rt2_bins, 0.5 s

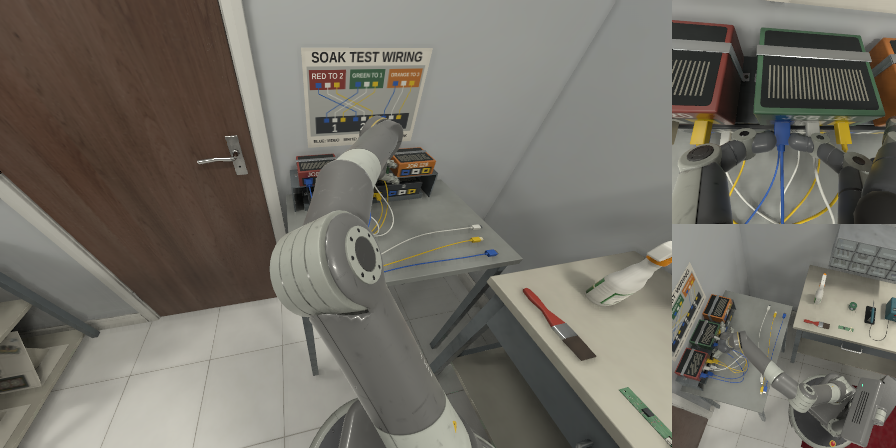R 742 316 139, 59 23 -77, 42 -90 5, 14, tips 0 -21 157, 30 126 155, 0 16 159, -30 124 156. Base. Head 17 41. Camera 35 206 560, 71 20 -67, 28 -96 1

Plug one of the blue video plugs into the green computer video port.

0 129 128 129 128 128 128 235 128 113 136 128 128 128 128 149 142 128 127 129 128 128 128 128 128
